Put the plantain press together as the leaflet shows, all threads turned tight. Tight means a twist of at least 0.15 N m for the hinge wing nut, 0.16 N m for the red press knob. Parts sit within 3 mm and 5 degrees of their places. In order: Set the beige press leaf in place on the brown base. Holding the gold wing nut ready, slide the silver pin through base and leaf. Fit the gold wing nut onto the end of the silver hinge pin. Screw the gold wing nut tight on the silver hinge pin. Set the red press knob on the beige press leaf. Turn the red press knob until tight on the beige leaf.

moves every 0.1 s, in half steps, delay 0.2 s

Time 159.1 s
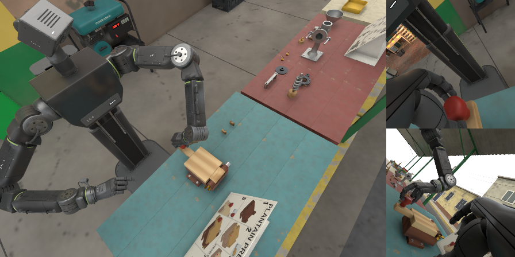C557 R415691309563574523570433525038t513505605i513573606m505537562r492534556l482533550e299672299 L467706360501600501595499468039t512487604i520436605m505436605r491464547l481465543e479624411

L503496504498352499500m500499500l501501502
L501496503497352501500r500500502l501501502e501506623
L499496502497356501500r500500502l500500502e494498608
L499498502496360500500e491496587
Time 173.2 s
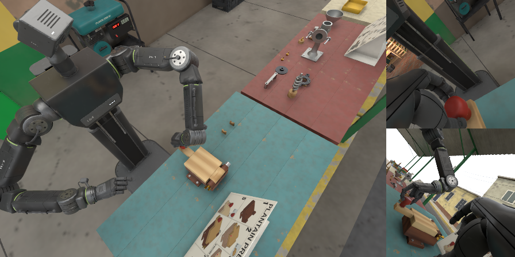C557 R415691309563574523570433525038t513505605i513573606m505537562r492534556l482533550e299672299 L466706360499600501584501446028t514482604i519441605m505442605r491464547l482465543e478625408

L500498504499498497500t500487497i500505499m500504499
L500498504499496497500t500497500i500501500m500501500
L500498504499492497500t500501500i500499500m500499500
L500500504501488498500t500502500m500499500
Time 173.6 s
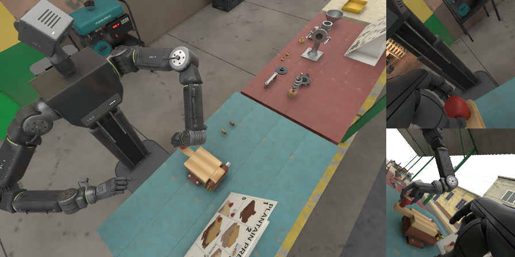C557 R415691309563574523570433525038t513505605i513573606m505537562r492534556l482533550e298672299 L467706360500600501584501446028t514482604i520441605m505442605r491464547l482465543e478624407

L501500503501480498500t501502500i500498500m500498500
L501500503500466500500t501502500i500497500m500497500
L501500503498432499500t500504500i500495500m500494500r500500501l500500501e522522560
L501500503498398499500t499503500r500500503l501502502e532542604
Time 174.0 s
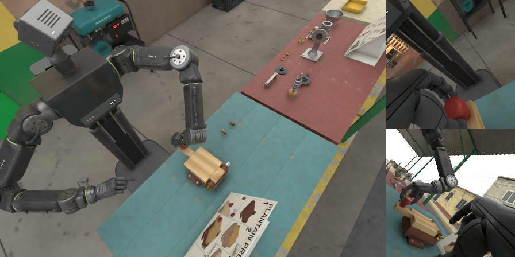C557 R415691309563574523570433525038t513505605i513573606m505537562r492534556l482533550e299672299 L467706360501600501588500452033t514485604i520439605m505440605r491464547l482465543e478624408

L500500504498370499500i500497500m500496500r500501504l500501504e533554634
L502498505498358499500r500503504l500501503e524550643
L503496504498352499500r500502504
L501496503497352501500i500499500r500501504l500500501
